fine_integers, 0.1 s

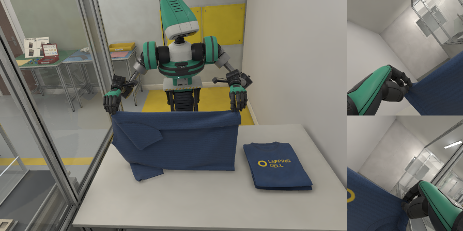R 545 -367 380, 59 -4 -80, 80 -8 60, 0, tips 15 46 121, 16 60 125, 4 56 125, -12 52 121, -28 54 109. L 604 240 376, 59 -5 -81, -80 7 -59, 0, tips 17 -49 121, 29 -53 125, 4 -55 126, -12 -48 122, -27 -50 110. Base. Camera 1578 -23 977, -85 -4 -53, 1 100 -8
54482,-36651,37976,19375,17598,6007,0,1536,4636,12120,1625,6025,12517,402,5650,12515,-1224,5192,12120,-2807,5437,10928,60431,24027,37573,-17895,19396,-6345,0,1662,-4914,12110,2913,-5259,12512,439,-5456,12553,-1209,-4844,12161,-2722,-5044,10959,0,0,0

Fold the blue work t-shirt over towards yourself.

51983,-36420,35324,19529,17715,5894,0,1980,7236,10585,1967,3916,11654,441,4703,12049,-1224,5182,12119,-2800,5433,10929,57858,24317,35021,-17911,19607,-6170,0,1982,-7417,10584,1918,-3609,11714,494,-4334,11948,-1210,-4884,12162,-2709,-5088,10959,21,0,0
